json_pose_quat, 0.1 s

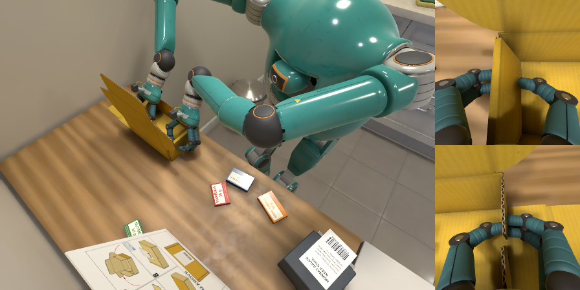R 551 -296 19, 67 17 -72, 24 -97 0, 0, tips 0 -10 129, 12 5 130, -12 5 131. L 492 -103 30, 57 24 -78, 26 -96 -11, 32, tips 0 25 128, 12 -24 130, -12 -24 130. Base. Camera 645 347 655, -34 -49 -80, -83 56 1
{"right": {"position": [0.551, -0.296, 0.019], "rotation": [0.046, -0.920, -0.113, -0.372], "gripper": 0.000, "thumb": [0.000, -0.010, 0.129], "index": [0.012, 0.005, 0.130], "middle": [-0.012, 0.005, 0.131]}, "left": {"position": [0.492, -0.103, 0.030], "rotation": [0.093, -0.938, -0.105, -0.317], "gripper": 0.032, "thumb": [0.000, 0.025, 0.128], "index": [0.012, -0.024, 0.130], "middle": [-0.012, -0.024, 0.130]}, "base": [0.000, 0.000, 0.000]}

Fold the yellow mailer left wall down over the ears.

{"right": {"position": [0.549, -0.298, 0.010], "rotation": [0.045, -0.918, -0.112, -0.378], "thumb": [0.000, 0.005, 0.118], "index": [0.012, -0.008, 0.121], "middle": [-0.012, -0.009, 0.121]}, "left": {"position": [0.492, -0.100, 0.024], "rotation": [0.118, -0.938, -0.096, -0.313], "gripper": 0.027, "thumb": [0.000, 0.022, 0.129], "index": [0.012, -0.022, 0.130], "middle": [-0.012, -0.023, 0.130]}}
